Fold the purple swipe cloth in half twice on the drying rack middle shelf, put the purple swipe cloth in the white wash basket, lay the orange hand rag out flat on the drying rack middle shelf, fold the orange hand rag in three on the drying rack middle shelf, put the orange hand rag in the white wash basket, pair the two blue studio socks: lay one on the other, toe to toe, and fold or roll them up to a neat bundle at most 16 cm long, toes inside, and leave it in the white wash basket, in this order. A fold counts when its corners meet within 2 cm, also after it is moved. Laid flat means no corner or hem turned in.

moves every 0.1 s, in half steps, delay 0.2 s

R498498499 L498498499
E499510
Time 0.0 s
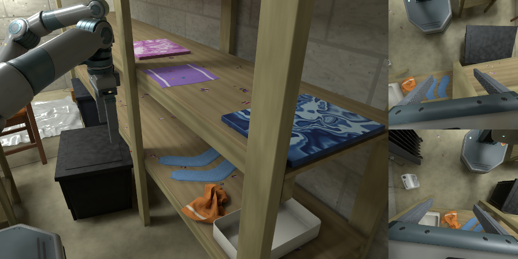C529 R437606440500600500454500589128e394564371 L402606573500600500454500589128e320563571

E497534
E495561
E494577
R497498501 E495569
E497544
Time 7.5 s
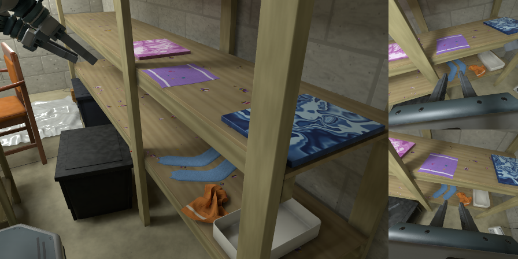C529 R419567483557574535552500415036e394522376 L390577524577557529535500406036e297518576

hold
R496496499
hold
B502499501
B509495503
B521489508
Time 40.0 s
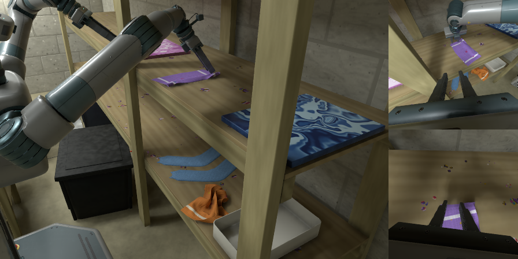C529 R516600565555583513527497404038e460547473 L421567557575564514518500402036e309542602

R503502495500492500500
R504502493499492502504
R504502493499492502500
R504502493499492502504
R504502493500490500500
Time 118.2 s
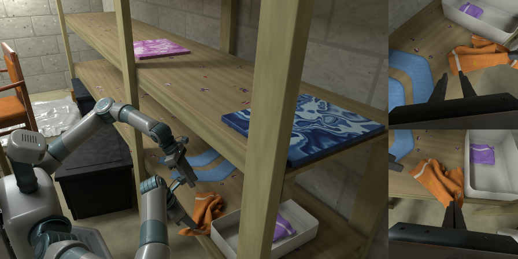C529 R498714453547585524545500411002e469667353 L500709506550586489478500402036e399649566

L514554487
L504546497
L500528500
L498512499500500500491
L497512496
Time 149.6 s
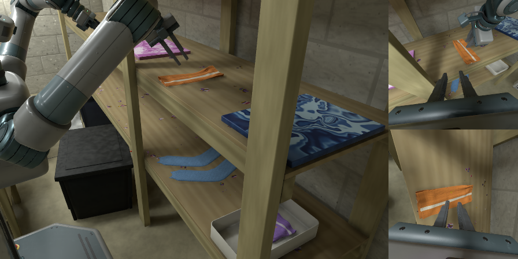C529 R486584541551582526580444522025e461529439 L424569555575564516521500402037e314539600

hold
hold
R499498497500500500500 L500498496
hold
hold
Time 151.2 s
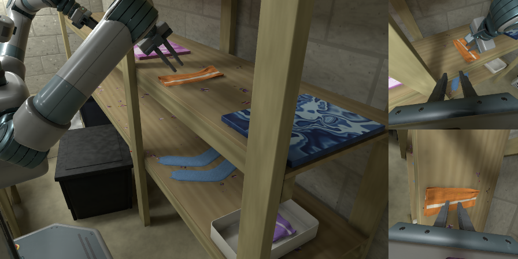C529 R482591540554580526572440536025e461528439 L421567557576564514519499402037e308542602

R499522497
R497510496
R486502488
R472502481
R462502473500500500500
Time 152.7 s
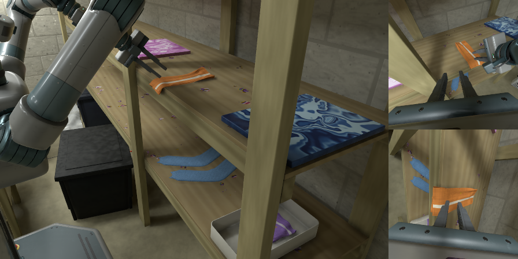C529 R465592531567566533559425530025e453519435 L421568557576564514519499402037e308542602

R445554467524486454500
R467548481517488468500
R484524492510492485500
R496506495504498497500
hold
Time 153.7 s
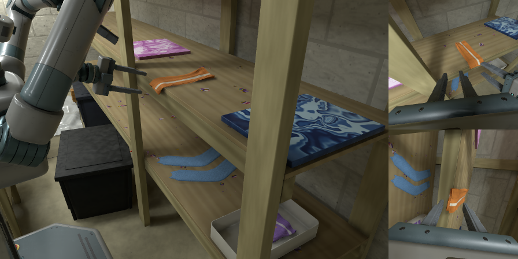C529 R450599522581534548529406518060e437514450 L421567557576564514519499402037e308542602

R502500496
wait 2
R499498497
hold
R510506503501504498508
R528522515502508496500
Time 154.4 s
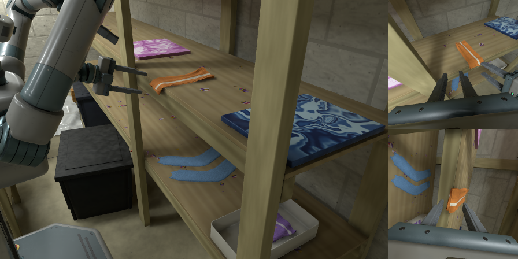C529 R450599522581534548529406518060e437514450 L421568557576564514519499402037e308542602

R544534523503512495507e512532556
R549534528503510495500e516534551
R546522524502508496500e516526533
R539510520e522520514
R536502517e521514502
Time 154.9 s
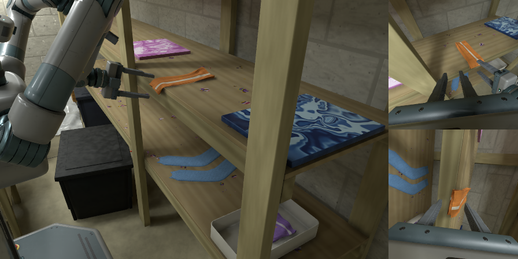C529 R457605527584531543528405515071e439518458 L421568557576564514519499402037e308542602

R534500518e522512496
R527498514e516510495
R514498507
R504494500501498498481
R496490495
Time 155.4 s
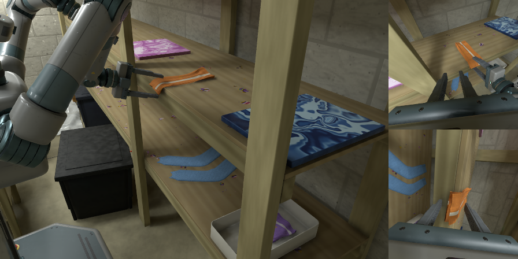C529 R465606531585531542528405514071e443521459 L421568557576564514519499402037e308542602

R492484494500500500463
R494478495
R496474495503502499490
R492480494503500499490
R490482493503500499490
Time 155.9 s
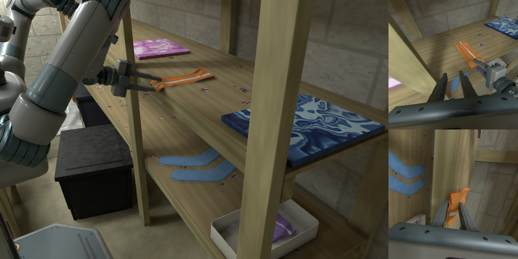C529 R464604531585532542528405515026e442520457 L421567557576564514519499402037e308542602

R488488492501500498490
R490492493501500498493
hold
R496498495
hold
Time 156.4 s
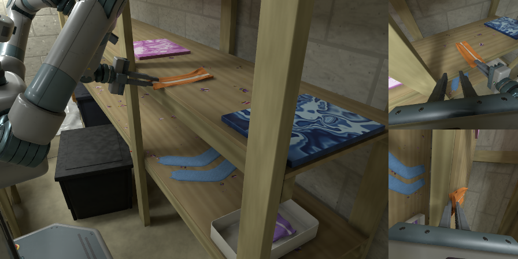C529 R462601530585531543527405514011e441519456 L421568557576564514519499402037e308542602

R499498497500500500494
R499498497
R499498497500500500495
R499498497500500500495
R499498497500500500495
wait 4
R498494495
R498490495
R496486495
R496486495
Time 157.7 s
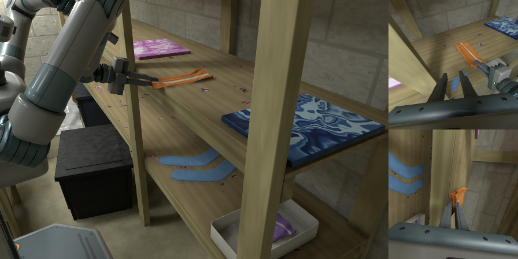C529 R462601530585531543527405514010e441518456 L421568557576564514519499402037e308542602

hold
hold
hold
R488474489500492500500e494482468
R475450483499486502500e494470434
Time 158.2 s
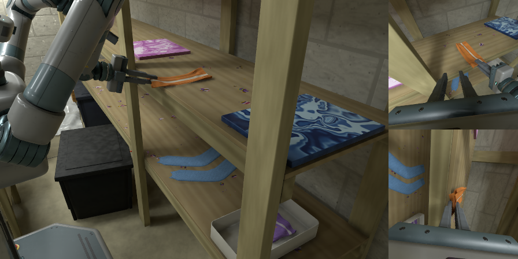C529 R461599529585531543527405514010e440517454 L421568557576564514519499402037e308542602

R477426484497486505500e495462405
R489416490495492509500e497468402
R503408499494496512500e497474406
R507406504494498512500e503484416
R507404504494500512500e523502431
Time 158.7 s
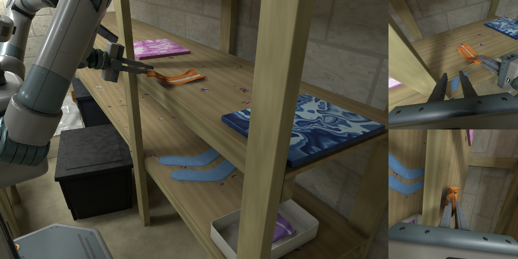C529 R458586527581534548529406518010e439512440 L421567556576564514519499402037e308542602

R508404502494500512500e529510445
R510404503494500512500
R510404503494500512500
R508404502494500512500
R509406500494500511500
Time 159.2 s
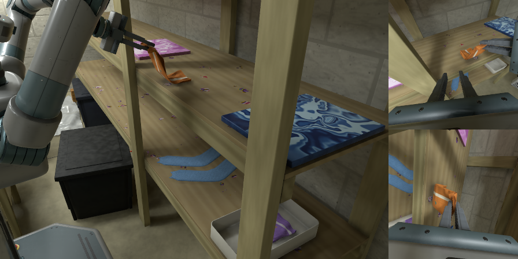C529 R460566529577545546539411523010e442510425 L421568557576564514519499402037e308542602

R513414489493500510500
R517422475493500510500
R525436457495500509500e526514464
R530448437496500507500e537524450
R538466414497500505500e540528428
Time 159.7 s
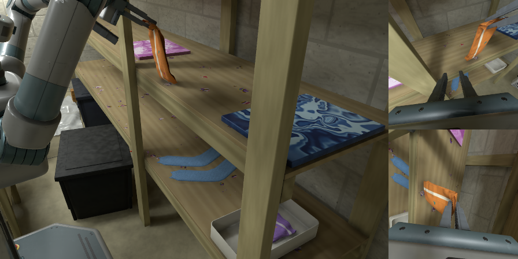C529 R463547527572554543546416528010e442510419 L421568557576564514519499402037e308542602

R545478397498500504500e535530407
R546486384498500504500e536538397
R547492378e549554401
R549494375498500504500e549562401
R551496376496502503500
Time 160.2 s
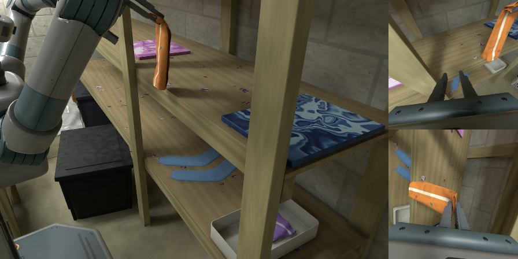C529 R472540507570557542549418530010e450516402 L421567557576564514519499402037e308542602

R551494376495502504500
R547494375
R547498375498500504500e510564402
R548502376e507568404
R550506377502502496500
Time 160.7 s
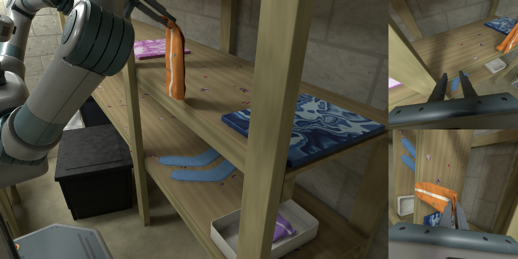C529 R483539480569560541551420531010e458530379 L421567557576564514519499402037e308542602

R549510379506504489500e516592413
R549514379508506484500
R549518379510506480500
R549520379510506480500
R547522380510506480500
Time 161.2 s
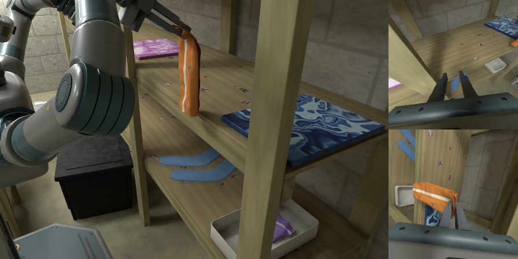C529 R495542453573554542547416527010e460548357 L421567556576564514519499402037e308542602

R547524380510506480500
R548524381510504480500
R548524381511504479500
R545520388510506480500
R530514421
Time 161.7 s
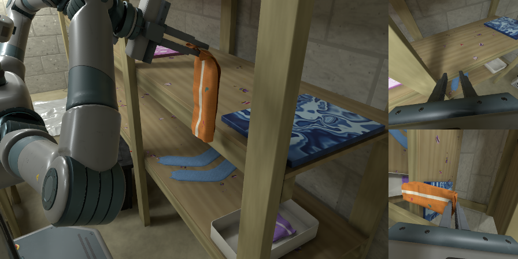C529 R506547427581539544534408518010e457576338 L421567556576564514519499402037e308542602

R513506462502504492500
hold
R497496501
R497496501500500500500
hold
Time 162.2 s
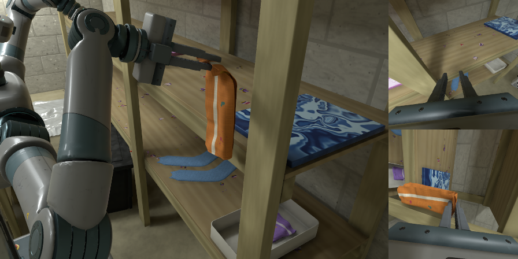C529 R511550414585530542527405514010e452593330 L421567556576564514519499402037e308542602

hold
hold
hold
hold
hold
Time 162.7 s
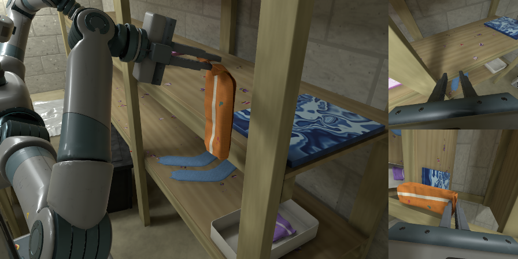C529 R511550414585531543527405514010e452593330 L421567556576564514519499402037e308542602

hold
R496500500 L496502500
R496506500e500508500 L496508500e502508501
R497514501e500516500 L497516501e503516499
R497524501e502526501 L497524501e503526499
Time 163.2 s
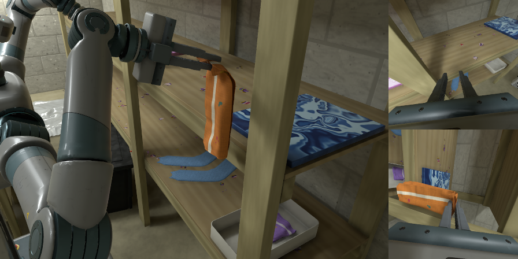C529 R511550414585531543527405514010e452593330 L421568556576564514519499402037e308542602

R497530501e502532501 L498530499e503534499
R497538501e502540501 L498538499e503540499
R498544499e500546500 L497544501e503546499
R498552499e498552499 L497552501e502550501
R497558501e497558496 L497560501e503554504
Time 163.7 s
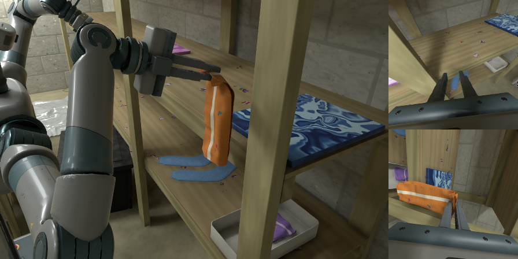C529 R511557414585531543527405514010e452599330 L421575556576564514519499402037e308548602

R496554500e498554499 L497556501e503552504
R496548500e500550500 L496550500e502550501
R498544499e500546500 L496544500e503548499
R498544499e500546500 L496544500e503548499
R497544501e500548500 L497546501e503548499
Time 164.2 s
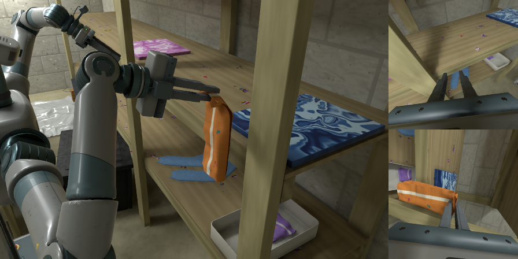C529 R511569414585531543527405514010e452610330 L421587556576564514519499402037e308559603

R497544501e502546501 L498546499e503548499
R497546501e502548501 L498548499e503548499
R496544500e500548500 L498546499e503548499
R496546500e500548500 L497546501e501548498
R496546500e500550500 L497548501e500550500
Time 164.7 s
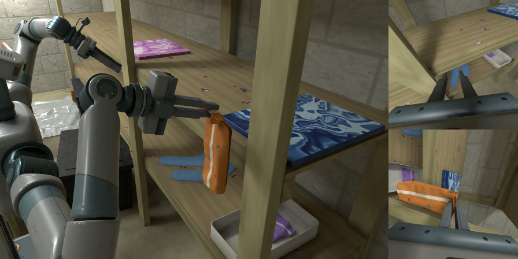C529 R511579414585531543527405514010e452621330 L421597556576564514519499402037e308570603

R498548499e500550500 L497548501e500550500
R500548500e502548501 L497548501e502550501
R498546499e500548500 L497546501e502548501
R497544501e500546500 L497546501e502548501
R497542501e502544501 L497544501e503546499
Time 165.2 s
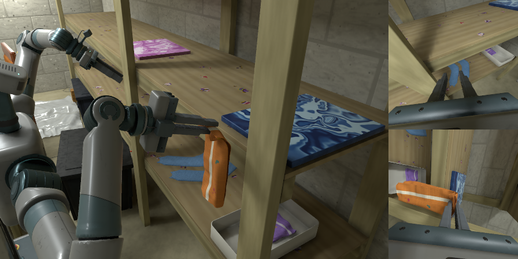C529 R511590414585531543527405514010e452632329 L421608556576564514519499402037e308580603

R497542501e502544501 L498544499e503546499
R497544501e502546501 L498546499e503546499
R496546500e500548500 L498546499e503548499
R497546501e500548500 L497548501e500550500
R498546499e500548500 L497546501e500550500
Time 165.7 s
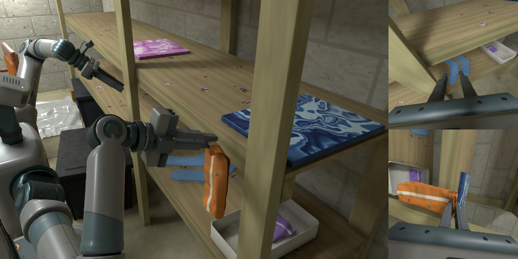C529 R511601414585531543527405514010e452642330 L421618556576564514519499402037e308591603

R498544499e500548500 L497546501e500550500
R497546501e502548501 L497546501e501550498
R497548501e502550501 L497550501e503552499
R497552501e500552500 L497552501e502552501
R498548499e500550500 L498550499e502550501
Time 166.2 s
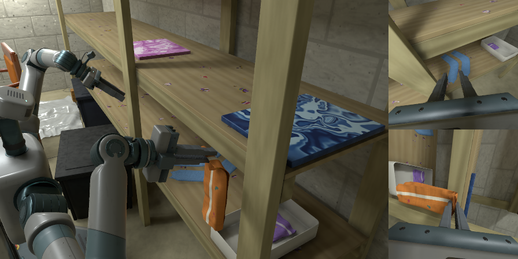C529 R511611414585531543527405514010e452653330 L421629556576564514519499402037e308602603

R498546499e500548500 L498546499e503548499
R497544501e500548500 L498546499e503548499
R497546501e500548500 L497548501e502550501
R497544501e502546501 L497546501e500548500
R498544499e502546501 L497546501e500548500
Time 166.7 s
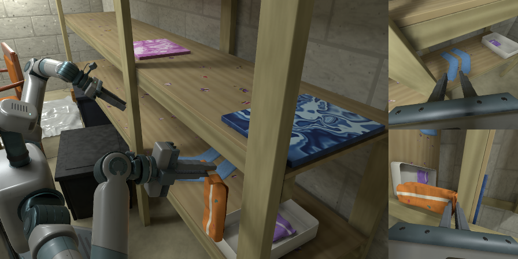C529 R511623414585531543527405514010e452664330 L421640556576564514519499402037e308613603

R497546501e500548500 L497546501e500548500
R497546501e500548500 L498546499e503548499
R497548501e500550500 L498548499e502550501
R498546499e500548500 L498548499e503550499
R498548499e500550500 L497550501e500550500
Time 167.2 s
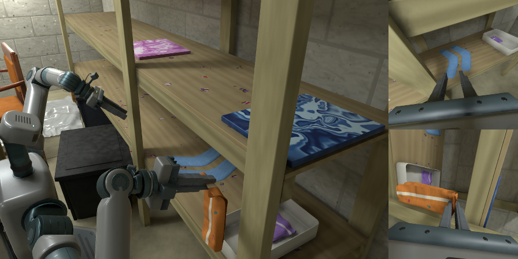C529 R511633414585531543527405514010e452675330 L421651556576564514519499402037e308623603

R498546499e500548500 L497548501e500550500
R497546501e502548501 L497546501e501548498
R497540501e503544504 L497540501e501546498
R497534501e504538505 L498534499e502544496
R498526499e503530504 L498528499e502536496
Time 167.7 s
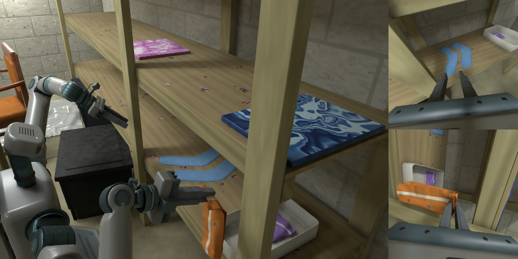C529 R511644414585531543527405514010e452686330 L421662556576564514519499402037e308634603

R498518499e502522501 L498520499e501524498
R497510501 L497512501e500514500
R497504501
L499502502
hold
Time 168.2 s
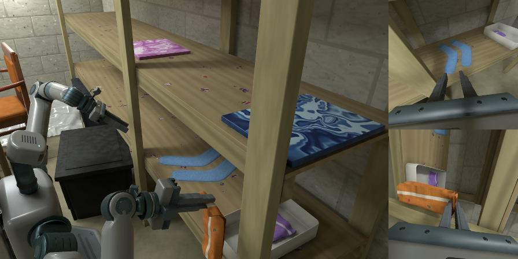C529 R511649414585531543527405514010e452692330 L421667556576564514519499402037e308641602

hold
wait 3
R519486503506504489500
R541474508510508480500
R561472521512512472500
R572478531510516472500
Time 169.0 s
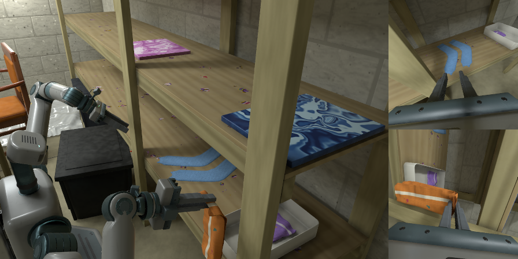C529 R513648414587527542525404512010e452692330 L421667556576564514519499402037e308641602

R580490541509518473500
R585498549508518475500
R588510552508514480500
R590520553506510485500
R590530553502506492490e531476532
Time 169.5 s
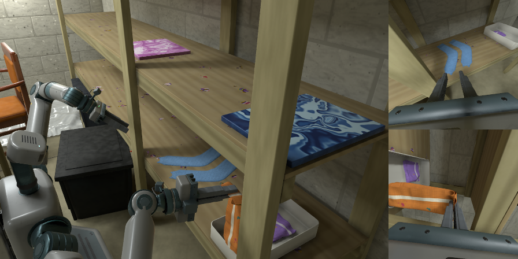C529 R530645422594507532507400503004e455691333 L421667556576564514519499402037e308641602

R591538554
R594534553
R596530554
R598520553499500502500
R600512554e542464558
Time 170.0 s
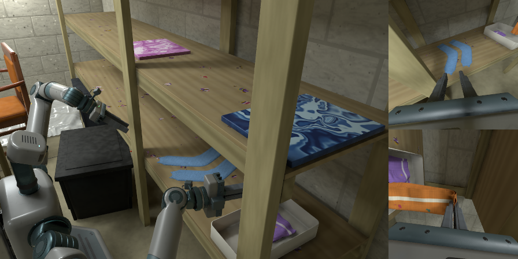C529 R551652434596503529502400501004e463686340 L421667556576564514519499402037e308641602

R600506554501500503500
R602502555500500504500
R602502555
R600502554498500504500
R595502552e538472578
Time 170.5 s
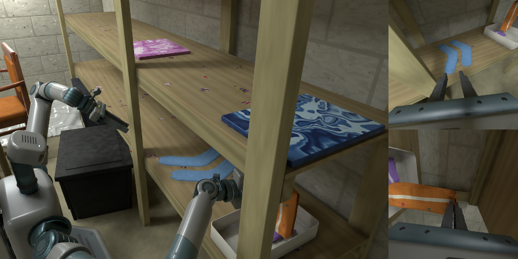C529 R574655447596505529505400502004e472679353 L421667556576564514519499402037e308641602

R589504546499500502500
R580506541500500504500
R569508536
R559510533500500504500
R552510529500500504500
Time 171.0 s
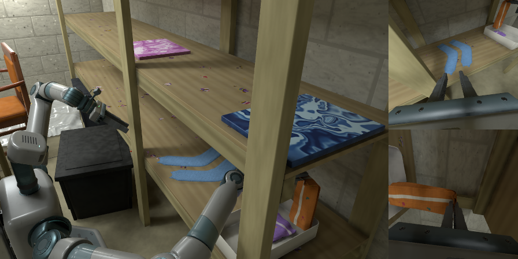C529 R594658457595508529508400503004e481673370 L421667556576564514519499402037e308641602

R536506518
hold
hold
hold
hold
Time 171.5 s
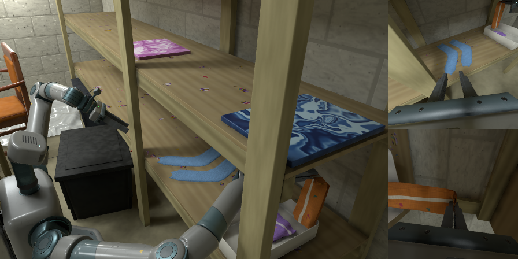C529 R603660462595511529510401503004e484672380 L421667556576564514519499402037e308641602

hold
R497496501
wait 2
R497496501
R497502501499500502500
R496518500498500504500
R492532498497500505500
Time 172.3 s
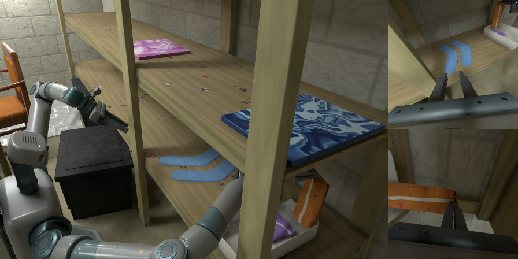C529 R603660462595511529510401503004e484672380 L421667556576564514519499402037e308642602

R486542493498500508500e495504484
R476540485496500512500e494498481
R461534480495500518500
R449534473492500523500
R443536471491500527500
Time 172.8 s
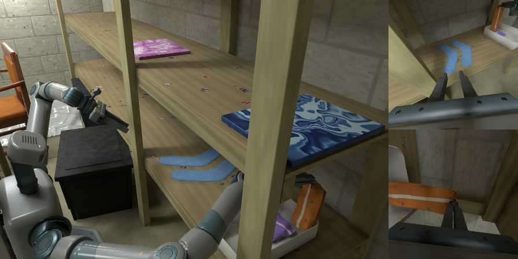C529 R601667461595515529515401504004e484673378 L421667556576564514519499402037e308641602

R440542469491500531500
R438548468490500533500
R435552469489500535500
R436556467489500535500
R436556467491500536500
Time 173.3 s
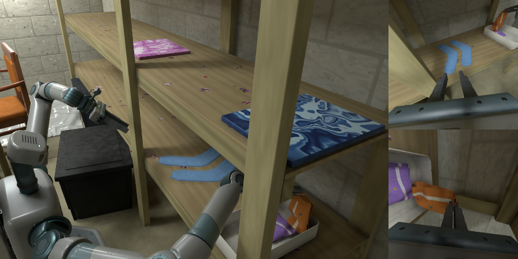C529 R589676455590535527534406510004e480671370 L421667556576564514519499402037e308641602

R436556467490500537500e487492482
R436554467491500536500
R437554470490500533500
R441552470492500529500
R443550471491500527500
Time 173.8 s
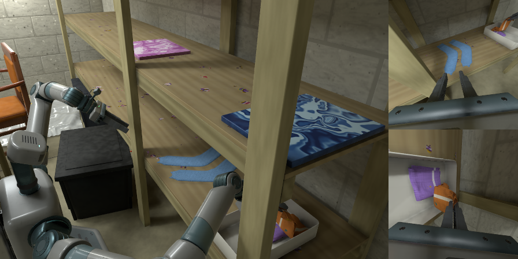C529 R575688448577559523557420517004e477671365 L421667556576564514519499402037e308641602

R443548471492500525500
R444546473492500523500
R447546472493500521500
R447546472493500521500
R449544473493500521500e490504484
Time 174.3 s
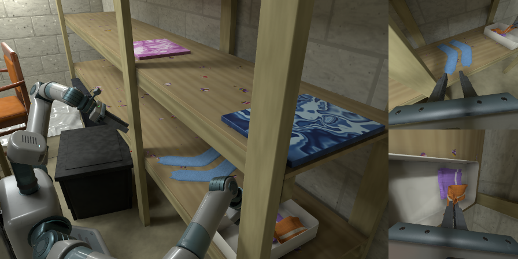C529 R563700441564575519572434522004e475673360 L421667556576564514519499402037e308641602

R450542474493500521500
R452538475493500521500
R457536478493500521500
R459534479492500523500
R463532481492500523500
